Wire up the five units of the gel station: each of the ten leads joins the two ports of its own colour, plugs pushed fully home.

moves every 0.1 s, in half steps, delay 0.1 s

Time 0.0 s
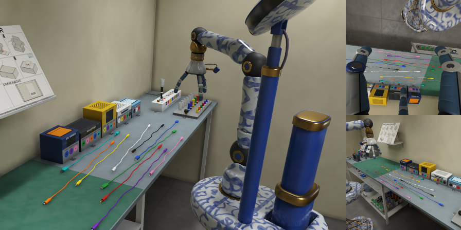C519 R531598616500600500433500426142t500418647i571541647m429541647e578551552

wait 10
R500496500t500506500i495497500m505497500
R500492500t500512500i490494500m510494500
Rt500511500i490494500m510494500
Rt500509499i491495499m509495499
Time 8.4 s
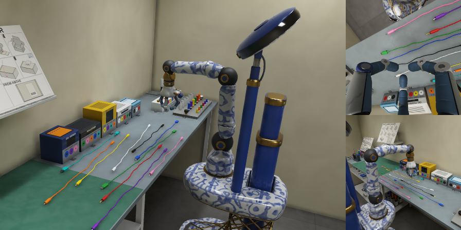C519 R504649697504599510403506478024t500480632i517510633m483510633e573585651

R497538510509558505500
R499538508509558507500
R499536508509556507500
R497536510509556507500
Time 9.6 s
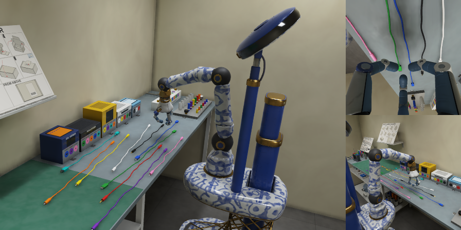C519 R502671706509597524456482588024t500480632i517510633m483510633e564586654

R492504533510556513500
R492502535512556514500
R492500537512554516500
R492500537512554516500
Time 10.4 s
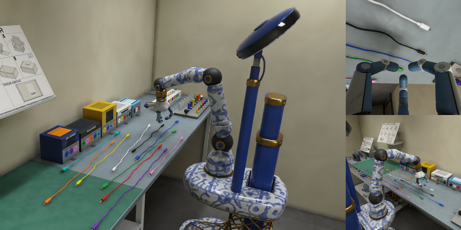C519 R498672722512594532542466584024t500480632i517510633m483510633e554588658

R492506535514554518500
R490508535514552520500
R492510535514552520500
R492516535514554520500
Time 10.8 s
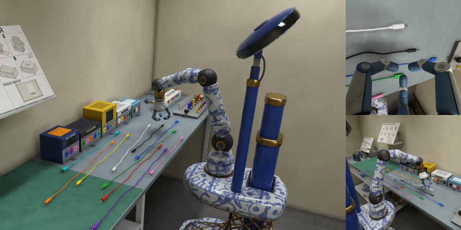C519 R496673730513592537577467555024t500480632i517510633m483510633e549590660

R490522531514550520500
R493528523512540518500
R496530518509528511500
R499528510505514507500
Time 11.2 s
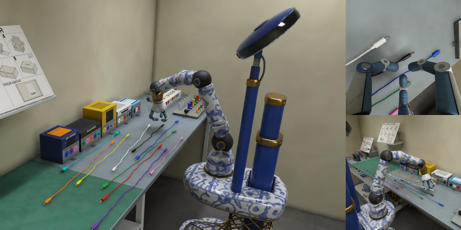C519 R494677737514591540594475523024t500480632i517510633m483510633e542593661

R500522502
R502512498
R500506500
hold
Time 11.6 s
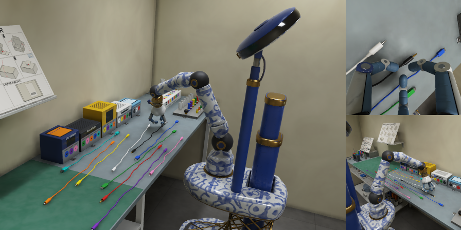C519 R494683739514590542597478513024t500480632i517510633m483510633e540594662

hold
hold
R505508505
R511518511498498500500
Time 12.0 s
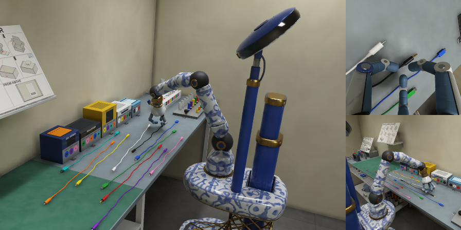C519 R494684739514590542597478514024t500480632i517510633m483510633e540594662

R512520514
R513520512500498498500
R509522509
R505522507
